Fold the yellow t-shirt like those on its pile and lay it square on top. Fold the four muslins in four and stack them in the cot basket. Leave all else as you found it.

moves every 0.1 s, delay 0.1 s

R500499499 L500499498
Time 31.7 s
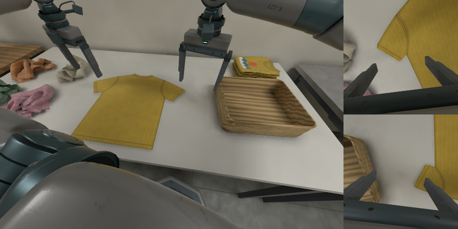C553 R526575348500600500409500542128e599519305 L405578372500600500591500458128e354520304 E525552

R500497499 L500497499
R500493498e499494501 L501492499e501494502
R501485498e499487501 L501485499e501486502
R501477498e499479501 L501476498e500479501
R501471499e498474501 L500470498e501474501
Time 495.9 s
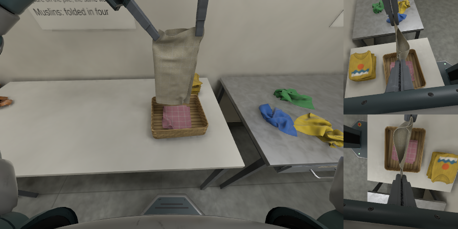C550 R523532372500600493498507600002e581483316 L488534371565576495500494400002e386518323 E500549

R503500485 L503501486
R505501478500501500500 L504502479500501500500
R506502471 L505505473
R507505466499501500500 L506508468499502501500
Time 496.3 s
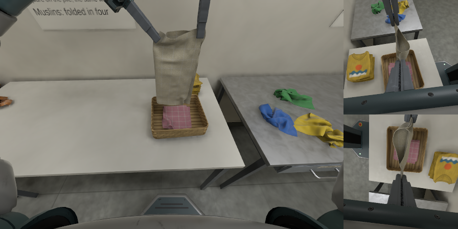C550 R524533367500600493499507600002e584482315 L489535367565576495500494400002e385518322 E500549

R507509464498501500500 L506513466e490504495
R506512465 L505516466498502501500e490505495
R505514468498502500500 L503518469499502501500e488507494
R503516471 L501519472e489509495
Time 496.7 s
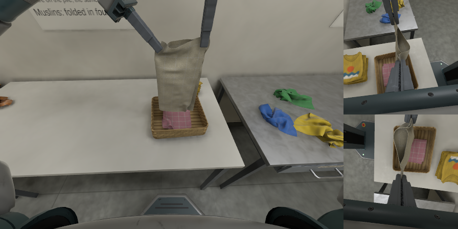C550 R526536356500600492500508600002e592481311 L491539356565576493498493400002e381520320 E500549

R502519475 L500521476e490510496
R501521479 L500522480499501500500e490511496
R501522483e509504499 L500523484
R501521487e507505501 L499521487
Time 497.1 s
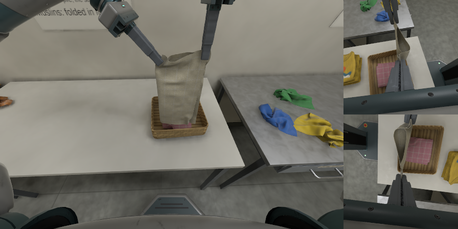C550 R526543348500600492501508600002e598481309 L491547348564576492497493400002e377522318 E500549

R500518490e505505502 L499519490
R500515492e504505503 L499515492
R501511494e502504503 L499511494
R501508496 L500507497
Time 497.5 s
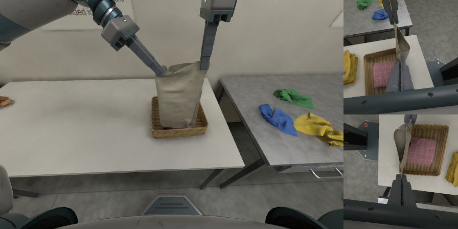C550 R526549345500600492501508600002e600482308 L491553345565576492496492400002e374526317 E500549

R501505499 L500505499
R501504501 L500505501
R501506503 L500507503
R501510505499500500500 L500509505499500501500
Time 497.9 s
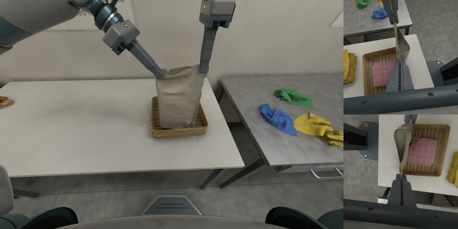C550 R526551345500600491501509600002e600483309 L491555345565576491496492400002e373527317 E500549

R501513508 L500513508
R501516512499500500500 L500515512
R501517517498500500500 L500517516499501500500
R501517521498500500500 L500517521498501500500
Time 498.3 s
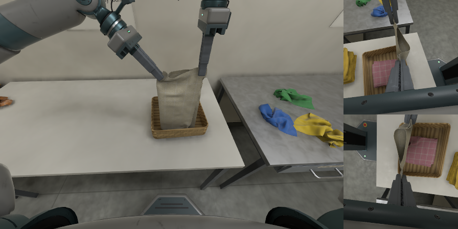C550 R526556348500600490501510600002e600486311 L491560349564576490496491400002e374529318 E500549

R501516526497500500500 L500516526497501500500
R501515529497500500500e486516518 L500516529
R502515531497500500500e484516519 L500515531498500501500
R502514532498500500500 L500514531498500501500
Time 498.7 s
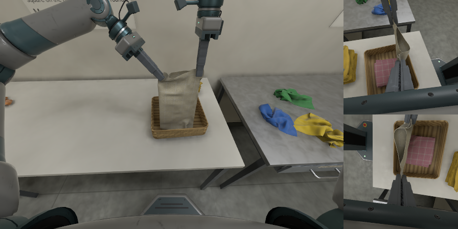C550 R526561356500599487501513599002e597491317 L491565356564575487494488401002e377534322 E500549

R501515531498500500500 L500514531498501501500e519507514
R501515531 L500515531498501501500
R502516530499500499500 L500516531498500500500
R502516530499500499500 L500516530498500500500
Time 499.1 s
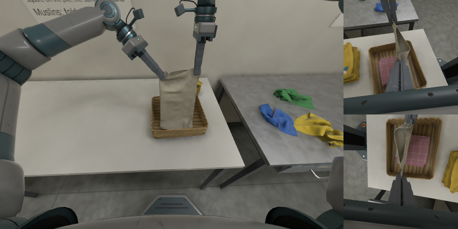C550 R526567368499599483501517599002e592497323 L491571369564575484493485401002e383537326 E500549

R501517530498500500500 L500517529
R501517530 L500517529499500501500
R501518529 L500518529e522509513
R502519529 L500519529500500501500e522508512
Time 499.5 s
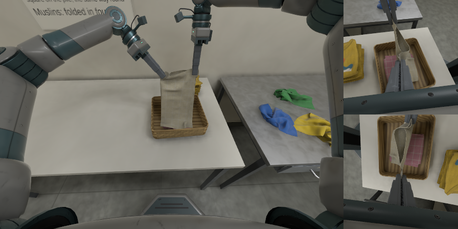C550 R526573379499598481501519598002e586504329 L491577379564574482493482402002e389542330 E500549

R502521527 L500520527
R501523524502500499500 L500523525502499501500
R501525521504500499500 L500525521504499501500
R501526517506500499500 L500527517505498501500
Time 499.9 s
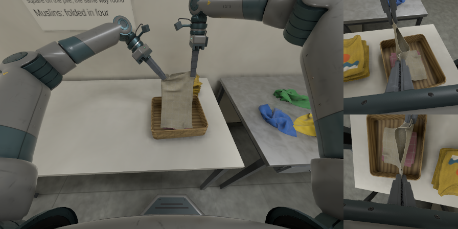C550 R526582388499598481501519598002e580511333 L491586389564575482493483402002e396546333 E500549

R501525511508500500500 L499526510507497500500
R501523505509499500500 L499523505508497500500
R501519502509500500500e509502497 L499519502508497500500e489508495
R501516500508500500500 L500515500507497501500
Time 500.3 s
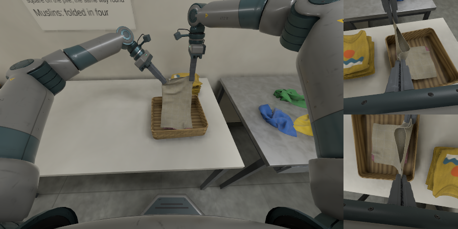C550 R526591392500599489501511599002e581514334 L491595393565576490495490401002e395551333 E500549

R501511500506500500500 L499510500505497501500
R501506499504500500500 L499506499504498501500
hold
L500501499
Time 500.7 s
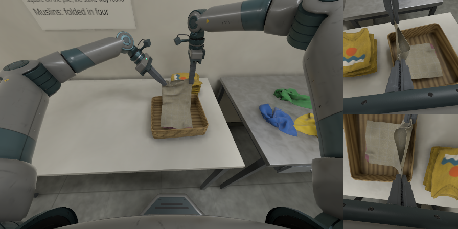C550 R526594393500600496501504600002e584513333 L491598393564577496498496400002e392551332 E500549

L500499499
hold
hold
hold
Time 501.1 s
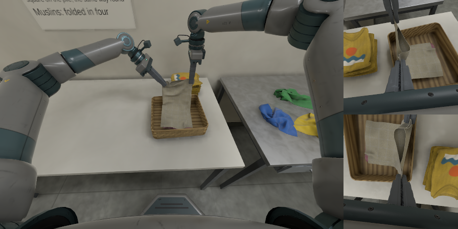C550 R526594393500600496501504600002e584513333 L491598393564577496498497400002e391551332 E500549

hold
R501500497501500500500 L499499497501500500500
R500502495502500500500 L499500495502499500500
R498505491504500500500 L498502491504498500500
R497508488506500500500 L497505487507498500500
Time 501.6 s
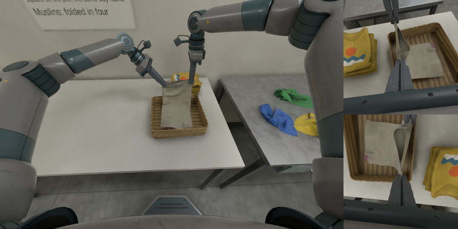C550 R526595392500600497501503600002e585513333 L491598392564576497498497400002e391552331 E500549

R496512483509500500500 L497508483508497500500
R495515479510500500500 L497512479509497500500
R495518476510500500500 L498514477509497500500
R495521474509500500500 L498517475508497500500
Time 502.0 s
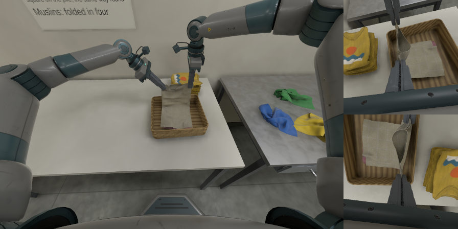C550 R525599388500600506501494600002e589510331 L490601388564576505502506400002e384553327 E500549

R496522474509500500500 L499518475507498500500e483504488
R496523474509500500500e503494496 L499520475506498500500
R496523474508500500500e500495498 L500520476505498500500
R496524475507500500500e497498500 L499520476505498500500
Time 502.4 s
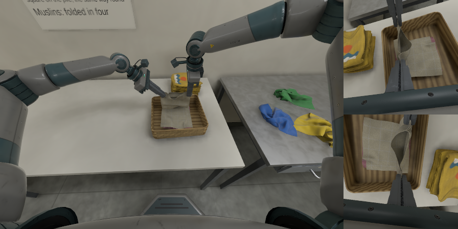C550 R523607380500599517501483598002e592508329 L490608380564576514505515401002e376554322 E500549

R495524475507499501500 L500520477504499500500
R494525476506499501500e499512506 L500521478504499500500
R494525476506500501500e501520509 L500521479503499500500
R494525477505500500500e500521510 L500522479503499500500
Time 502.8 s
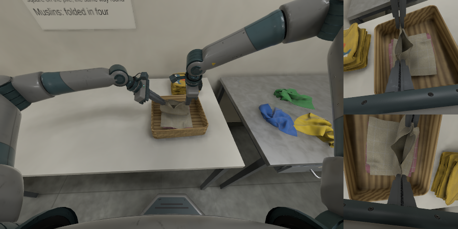C550 R522615371500597526501474597002e591507329 L489615373564575520507520402002e372556319 E500549

R494526478505500500500 L500523479503499500500
R494526479505500500500 L500523479503499500500
R494526479505500500500 L500524480503499500500
R495525481505500500500 L500522482503499500500
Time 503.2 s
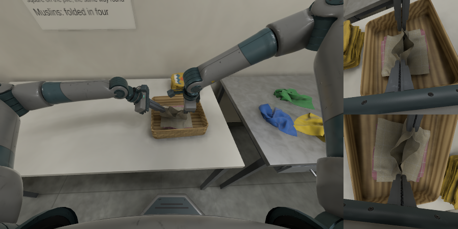C550 R519624364500595532501468595002e590514332 L489624366563574523508524403002e369561316 E500549

R496524483504500500500 L500520485
R497522487503500500500 L501517488
R498520489e493516507 L501514491
R499518492 L501511493
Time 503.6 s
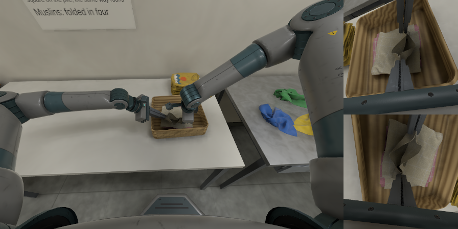C550 R518633358500593537501463593002e587521336 L489631361563573526509526404002e368567314 E500549

R500514494 L501508495
R500511495e504518504 L501506496
R501508496e508521503 L501505497
R501506497e509520503
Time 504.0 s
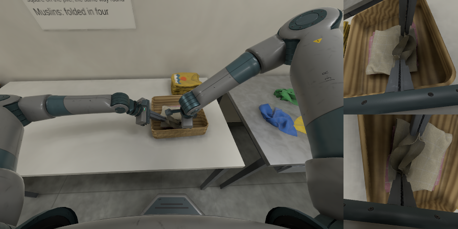C550 R517638356500593537501463593002e585525337 L489634359563573526509526404002e368569314 E500549

hold
hold
L500500499
hold
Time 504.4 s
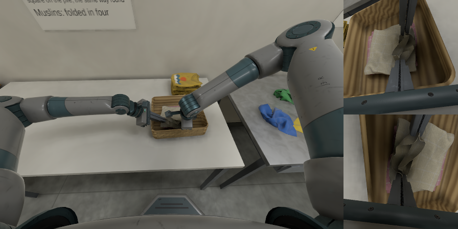C550 R517640356500593538501462593003e587530338 L489636359563573525509526404002e368570314 E500549

L500499499501500500500
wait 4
R501502499
R502501499
R505501499
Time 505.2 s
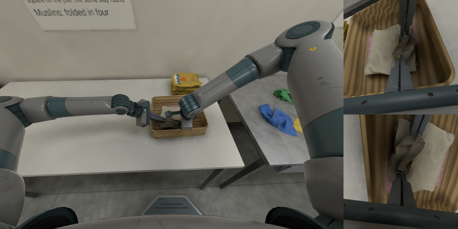C550 R517640356500593538501462593003e587530338 L489636359563573526509526404002e368570314 E500549

R507501499
R508501499
R509501500
R509501500 L500500499
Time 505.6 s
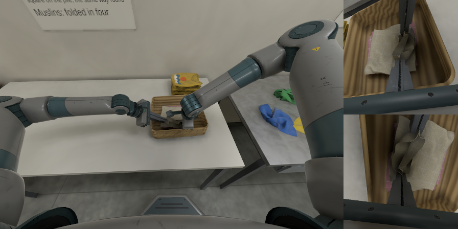C550 R519639356500593538501462593002e589530337 L489636359563573526509527404002e368570314 E500549

R509501500500500500500
R510500500
R510500500
R510500500
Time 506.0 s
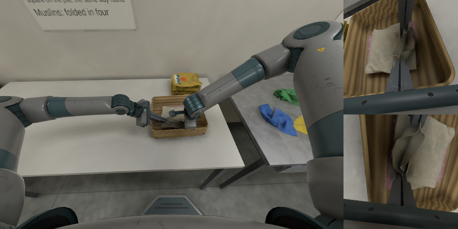C550 R522640357500593538501462593002e592530337 L489636359563573526509526404002e368570313 E500549

R509500500
R508500500
R506500499
R504500499 L500501499
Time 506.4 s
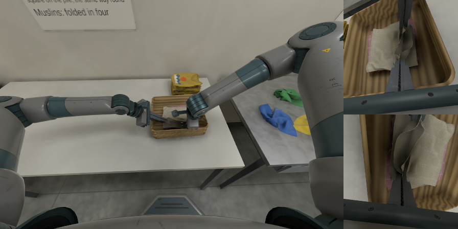C550 R524640357500593538501463593002e595530336 L489636359563573526508526404002e368570313 E500549

R503500499
hold
hold
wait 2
R502499499498500500500 L499500499499500500500
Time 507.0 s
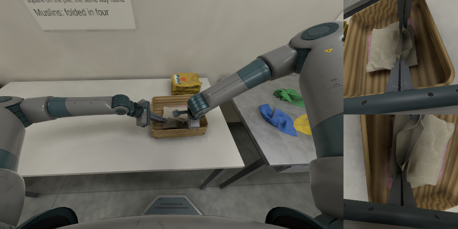C550 R525640357499593538501462593002e596530335 L489636359563573526508526404002e368570314 E500549

R502499499497500500500 L499500498498500500500
R502498499495500500500 L499500498497501500500
R502497498494500499500 L499500497496501500500
R502496498493500499500 L499500496495502500500
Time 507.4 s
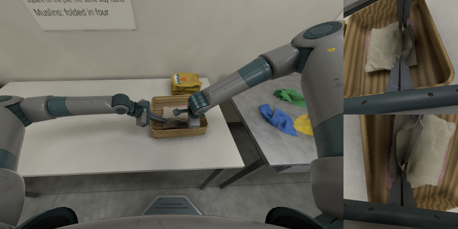C550 R525640357499594535501465594002e597530335 L489636358563574524508524403002e368570314 E500549

R502495498492500499500e498490498 L499500496495502500500
R502495498493500500500e498491498 L499499497496501501500
R502496498494501500510e497494499 L499499497497501501510
R502497497494500499500 L499499496496501501500
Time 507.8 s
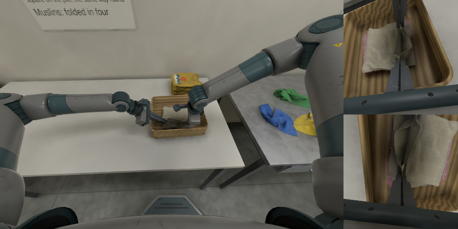C550 R525638356499597526501474597002e597526334 L489636357564575518506518402003e369568314 E500549

R501498496493500499510 L499500494494502500506
R500498495492500500500 L500500494492503500500
R500499495492500500506 L499500493492503500506e504494505
R500499495491500500500 L500500493493503500500
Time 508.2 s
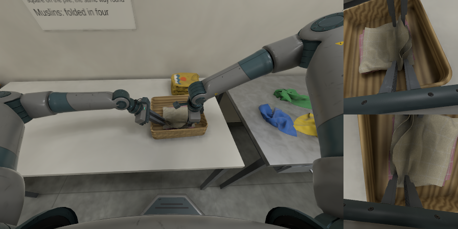C550 R526638355500598518501482598024e596525334 L489636356564576511504511401024e369567315 E500549

R501499494489500500500 L501499492494503500500
R500499492488500500500 L501499491494502500500
R500499491488500500500 L501499490494502500500
R500499490489500500500 L500500490493502500500
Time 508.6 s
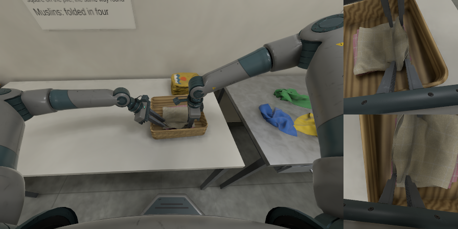C550 R526637353500600505501495600024e597526334 L489636353564577503501503400024e370565316 E500549

R501499490489500500500e499506502 L500500490492503500500
R501500490489500500500e497507503 L501500489490504500500
R500500490489500500500 L501500489490504500500
R500500493492500500500 L501499492493503499500
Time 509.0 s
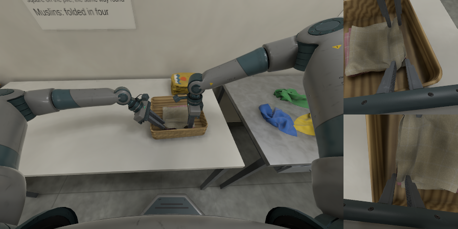C550 R526638350500600492501508600024e597528334 L489637350564577493497493400024e371566317 E500549

hold
hold
hold
hold
hold
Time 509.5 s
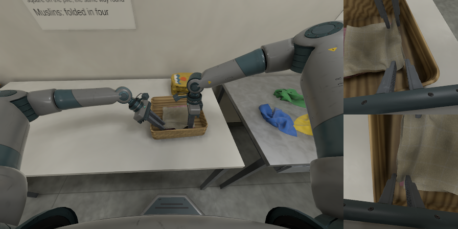C550 R526638349500599486501514599024e596530335 L489637348564576488495489401024e372567317 E500549

hold
hold
L501499500
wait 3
R500499497499500500500 L501499497499500500500
R500498496498500500503 L501499496498501500503
